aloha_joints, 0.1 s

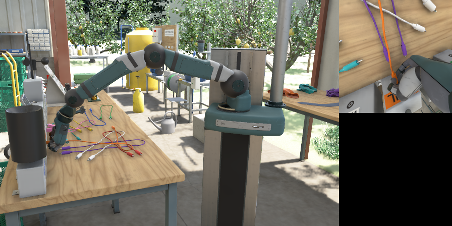R joints 69 65 58 26 -131, 301 -730 38, -16 -86 -49, 52 35 -78, 0, tips 21 37 107, 18 60 109, 7 45 62. Torso joints 657. Base. Camera 1301 84 482, -93 -27 -25, -28 96 1
[1.206, 1.134, 1.020, 0.454, -2.279, 0.00, 0.021, 0.037, 0.107, 0.018, 0.060, 0.109, 0.007, 0.045, 0.062, 0.657, 0.000, 0.000, 0.000]

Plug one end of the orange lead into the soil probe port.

[1.208, 1.120, 1.050, 0.437, -2.277, 0.00, 0.023, 0.064, 0.084, 0.025, 0.031, 0.085, 0.007, 0.045, 0.062, 0.657, 0.000, 0.000, 0.000]
